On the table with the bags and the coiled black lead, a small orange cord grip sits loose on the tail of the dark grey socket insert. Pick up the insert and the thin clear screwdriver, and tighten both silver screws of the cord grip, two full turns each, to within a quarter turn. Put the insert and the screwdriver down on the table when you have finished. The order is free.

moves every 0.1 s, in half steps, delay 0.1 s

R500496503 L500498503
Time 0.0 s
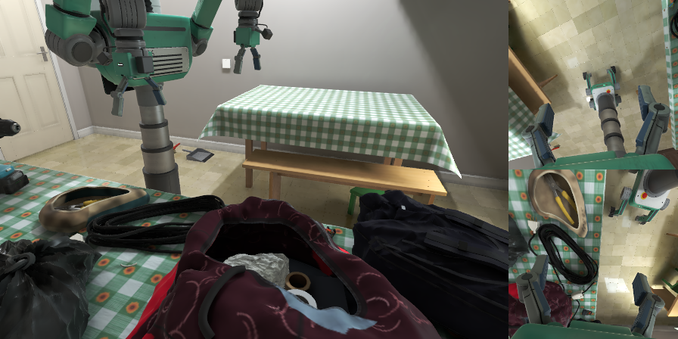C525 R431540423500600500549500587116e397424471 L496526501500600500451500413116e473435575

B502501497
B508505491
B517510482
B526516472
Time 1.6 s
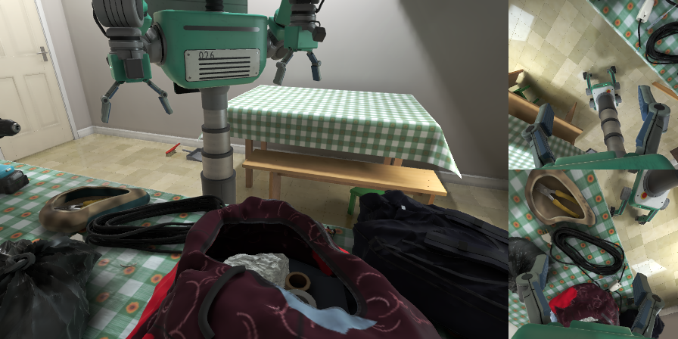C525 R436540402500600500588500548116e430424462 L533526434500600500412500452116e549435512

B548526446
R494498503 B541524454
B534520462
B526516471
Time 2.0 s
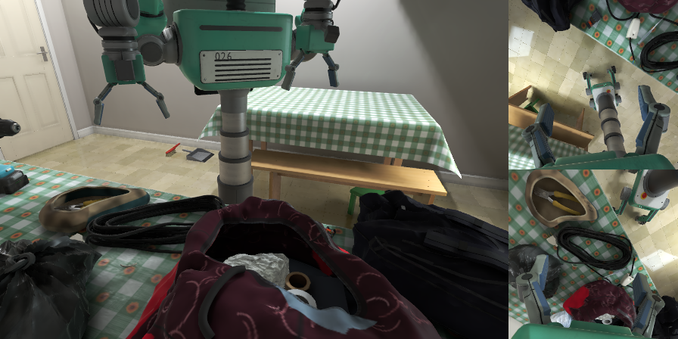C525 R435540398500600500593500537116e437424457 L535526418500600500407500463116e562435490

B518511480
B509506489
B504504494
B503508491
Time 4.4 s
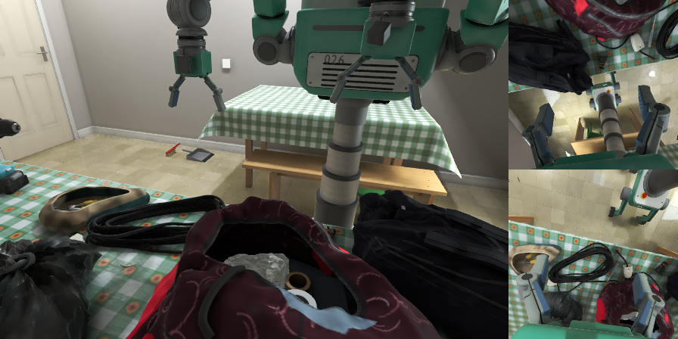C525 R465540425500600500594500467116e505424468 L554526374500600500406500533116e621435411

hold
hold
hold
hold
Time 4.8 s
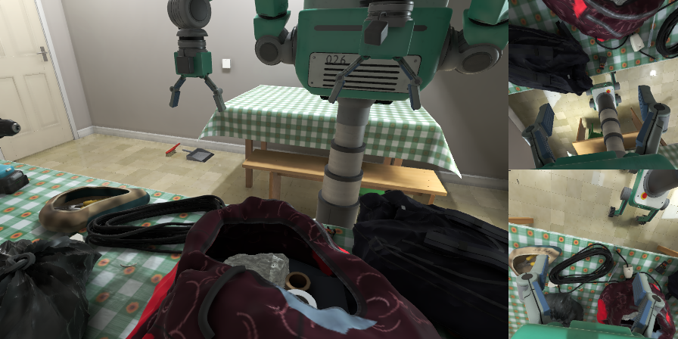C525 R465540426500600500594500466116e505424468 L552526375500600500406500534116e621435410

hold
hold
hold
L504496502
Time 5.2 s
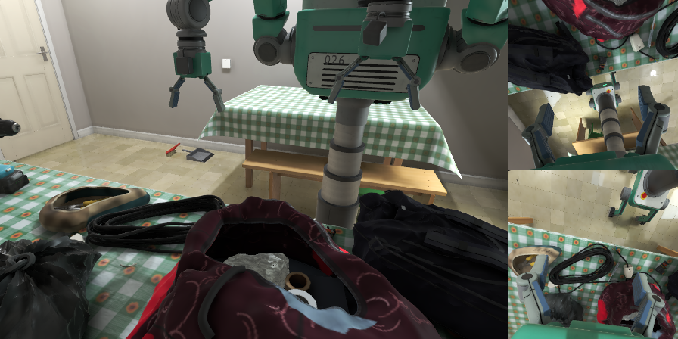C525 R465540426500600500594500466116e506424468 L553526375500600500406500534116e622435410

hold
hold
R508504488501502499460 L500502503501500504460
R514512471504502499460 L496506504504500510460
R526524445509504498460 L490514507507500520460
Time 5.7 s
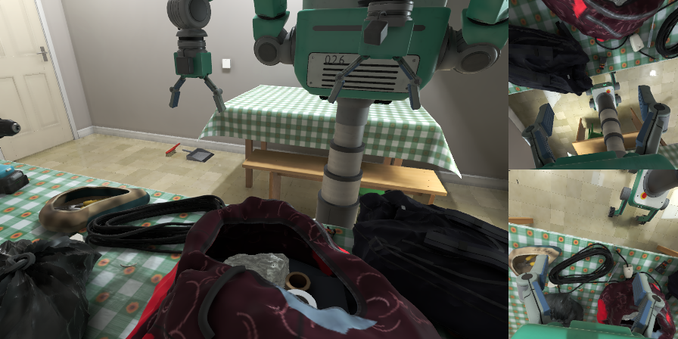C525 R466541424501600501594499465116e506425465 L552527375498600501406498534116e623435409

R535532425512506495500 L484520506510500529460
R540538413513508494460 L483526508512500535460
R542540409513508494460 L481526509514500536460
R542542409512508495460 L479524513514500536460
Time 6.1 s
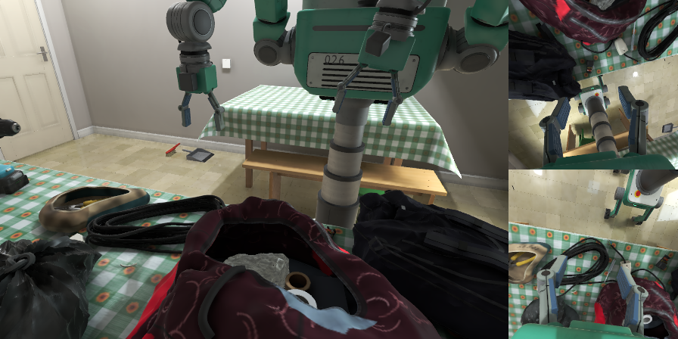C525 R472549409504599510592500461069e509436448 L549532376478597508408477533076e631439401

R542542409512508495463 L478524512514500536460
R540542410512510495500 L478524512512500535474
R540546413513508494500e482586435 L478524512512500535500
R532552431509506495500e475582445 L478524512514500536500
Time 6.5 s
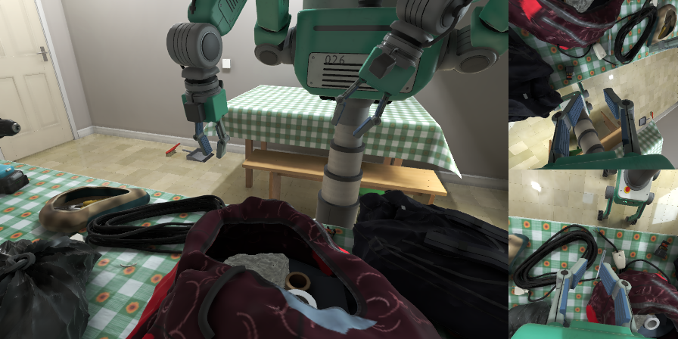C525 R482560387510597520589501455023e509452434 L543538378452586517419449529036e639447390

R521560452504506496500 L478524512514502536500
R513572475501504499500 L481522512512502535500
R506582492 L482520510512500532500
R501584501 L487516509509500525500
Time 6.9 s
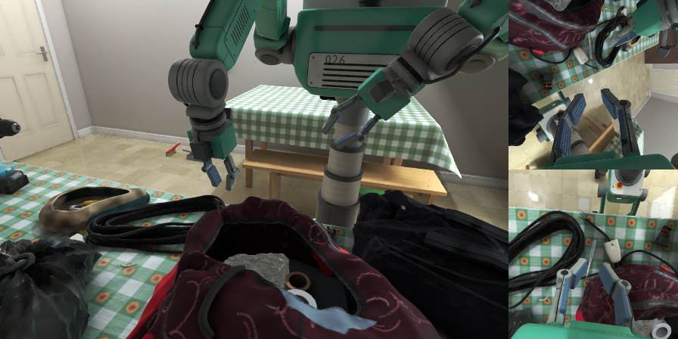C525 R485575380512596523588501453023e506466426 L538543380433570525434429524028e648463378

R499576501 L490510507506500516500
R498558504 L494502505502500509500
R498538504 L498498504
R500516503
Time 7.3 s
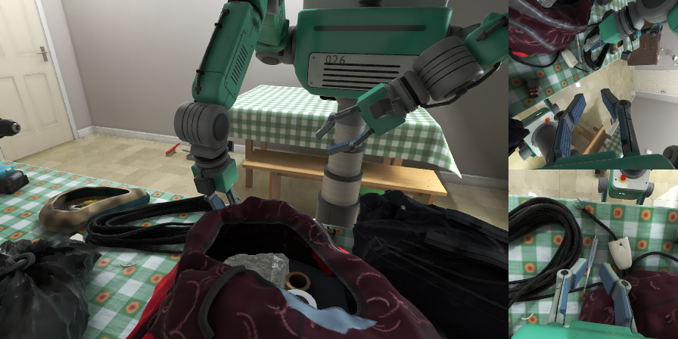C525 R485587380512597523588500453023e504475423 L537545381428564526440423522028e651470375

hold
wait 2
R500498503
hold
R500496506 L501494504
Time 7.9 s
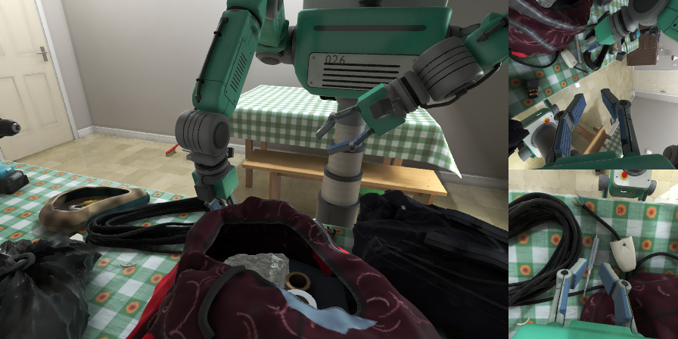C525 R485589380512597523588500453023e504476423 L537545381428564526440423522028e651470375

hold
hold
R501496501
hold
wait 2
